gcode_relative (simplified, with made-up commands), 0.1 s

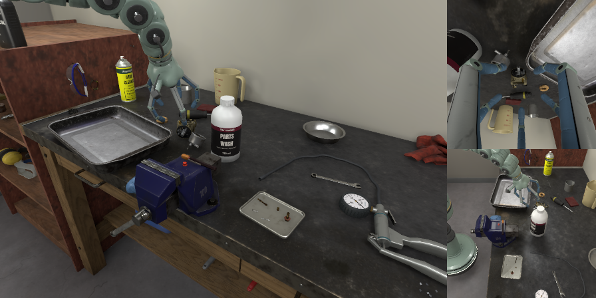R 630 -377 131, 48 4 -87, 66 65 39, 100, tips 0 -63 192, 50 -16 192, 31 43 192, -31 43 192, -51 -16 192. Camera -115 -677 456, 84 16 -51, 21 -98 3

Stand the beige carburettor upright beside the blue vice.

G91 G1 X0.8 Y-1.5 Z-1.5 A0.0 B0.0 C0.0 S87.2
M100 (thumb) 0.0 4.0 0.0
M100 (index) 1.3 0.2 0.0
M100 (middle) 0.9 1.1 0.0
M100 (ring) -0.9 1.1 0.0
M100 (little) -1.4 0.2 0.0
